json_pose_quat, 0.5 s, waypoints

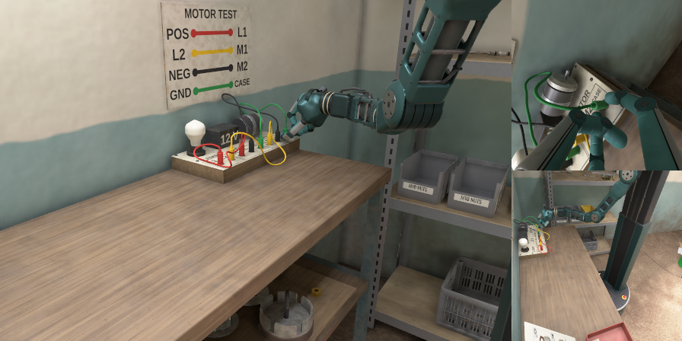R 444 -472 59, 69 -32 -65, -59 27 -76, 34, tips 0 30 105, 20 12 151, -20 12 151. Base. Camera 204 674 359, 26 -90 -34, -96 -28 1
{"arm": {"position": [0.444, -0.472, 0.059], "rotation": [0.227, -0.489, 0.764, -0.354], "gripper": 0.034, "thumb": [0.000, 0.030, 0.105], "index": [0.020, 0.012, 0.151], "middle": [-0.020, 0.012, 0.151]}, "base": [0.000, 0.000, 0.000]}

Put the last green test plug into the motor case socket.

{"arm": {"position": [0.434, -0.468, 0.071], "gripper": 0.032, "thumb": [0.000, 0.030, 0.106], "index": [0.019, 0.011, 0.152], "middle": [-0.019, 0.011, 0.152]}, "base": [0.000, 0.000, 0.001]}
